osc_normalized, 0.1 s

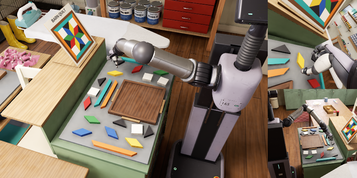R -110 -633 993, 0 1 -100, -69 -72 -1, 38, tips 13 5 105, 13 74 105, 5 37 62, -9 34 56. Base. Camera 870 -234 1846, -67 -19 -71, -27 96 0

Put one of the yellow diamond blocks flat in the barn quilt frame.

[-0.051, -0.018, -0.082, 0.002, 0.000, -0.054, 0.04, 0.000, 0.000, 0.000, 0.000, 0.000, 0.000, 0.000, 0.000, 0.000, 0.000, 0.000, 0.000, 0.000, 0.000, 0.000]
